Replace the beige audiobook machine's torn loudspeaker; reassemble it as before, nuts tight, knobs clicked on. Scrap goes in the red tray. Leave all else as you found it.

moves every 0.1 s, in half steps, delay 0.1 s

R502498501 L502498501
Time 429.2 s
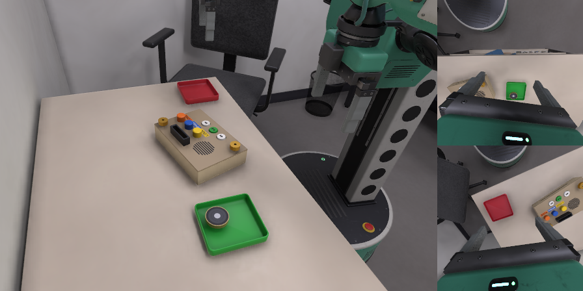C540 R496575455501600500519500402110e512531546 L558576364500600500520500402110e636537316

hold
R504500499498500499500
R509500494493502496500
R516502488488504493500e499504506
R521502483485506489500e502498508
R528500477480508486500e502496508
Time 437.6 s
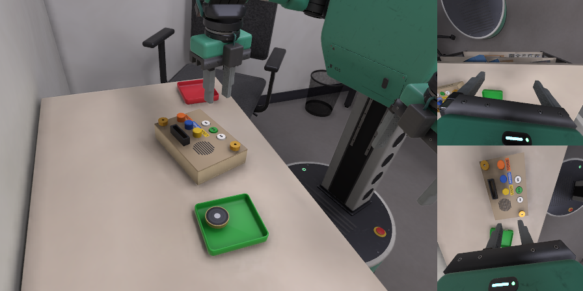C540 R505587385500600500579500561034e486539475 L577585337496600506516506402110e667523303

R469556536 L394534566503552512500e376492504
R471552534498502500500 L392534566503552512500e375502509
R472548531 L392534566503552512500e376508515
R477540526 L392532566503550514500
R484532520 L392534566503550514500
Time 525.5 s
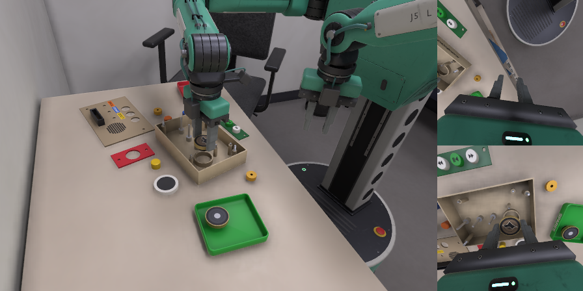C540 R499614387500600500560500420046e484554478 L562600384499600500597500475030e616503321

R490442597
R487472618
R485500629
R485516629e505512628
R487526626e515510624
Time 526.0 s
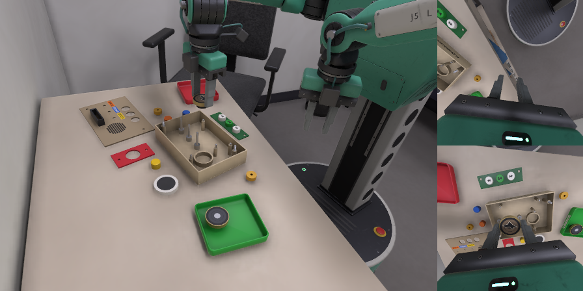C540 R496602411500600499560499420046e482549503 L562600384499600500597500475030e616503321

R486526624
R486526624
R487526626
R487526626
R488528622
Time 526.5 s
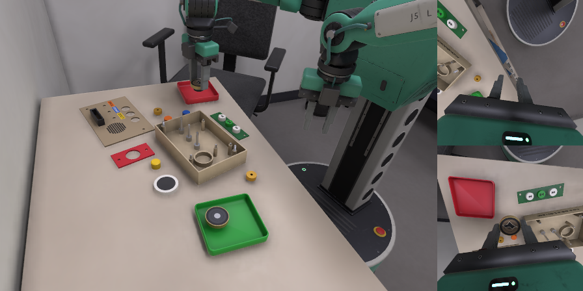C540 R492609444500600499560499420046e489553537 L562600384499600500597500475030e616503321

R489532601e555506594
R492542580
R495550548
R498558525
R500550508
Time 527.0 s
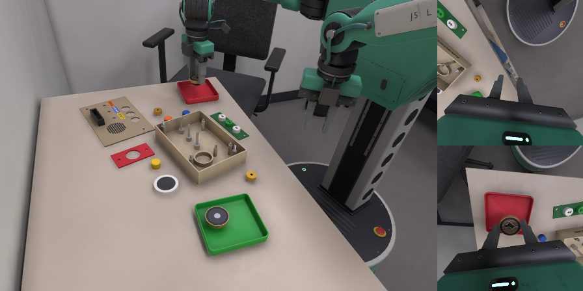C540 R490619468500600499560499420046e502557560 L562600385499600499597500475030e616503321

R502538501
R502520500
hold
R502502500
hold
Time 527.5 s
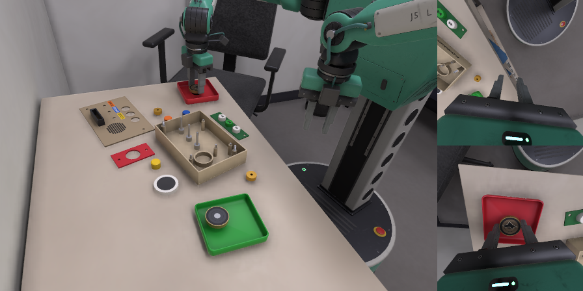C540 R489627469500600499560499420046e502559560 L562600384499600499597500475030e616503321

R502498500
hold
hold
hold
R502498500500500500513
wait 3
